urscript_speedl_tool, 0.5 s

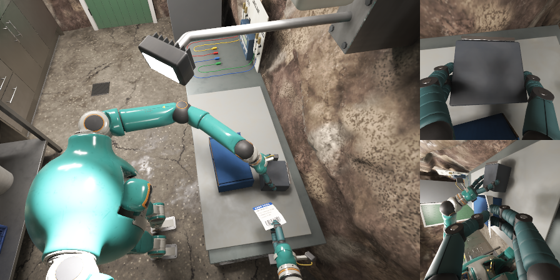R 196 797 133, 1 49 87, 17 86 -48, 0, tips 0 -8 145, 12 6 146, -12 5 145. L 244 920 371, 60 80 -9, -7 -5 -100, 117, tips 0 67 148, 12 -67 146, -12 -67 146. Base. Camera 1005, -3 86 51, 100 3 0

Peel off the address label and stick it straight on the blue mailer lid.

speedl(in_tool([0.000, 0.000, 0.000, 0.00, 0.00, 0.00]), a=5) # right
rq_move(254) # right
set_thumb([0.000, 0.000, 0.000]) # right
set_index([0.000, 0.000, 0.000]) # right
set_middle([0.000, 0.000, 0.000]) # right
speedl(in_tool([0.000, -0.001, -0.001, 0.01, -0.02, 0.00]), a=5) # left
rq_move(0) # left
set_thumb([0.000, 0.040, -0.014]) # left
set_index([0.000, -0.045, -0.011]) # left
set_middle([0.000, -0.046, -0.011]) # left
set_base([0.000, 0.000, 0.000])
